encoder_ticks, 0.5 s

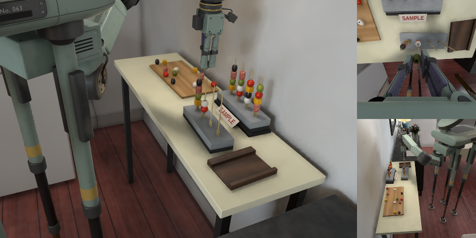R joints -33 117 62 113 54 102 -60, 530 -204 241, 0 0 -100, -51 -86 0, 20. Torso joints 597. Base. Camera -249 -710 598, 67 52 -53, 63 -78 4
1677,3374,2755,3334,2663,3211,1364,20,597,0,0,2048

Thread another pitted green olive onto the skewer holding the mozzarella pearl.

1689,3358,2793,3362,2693,3175,1352,20,597,0,0,2048
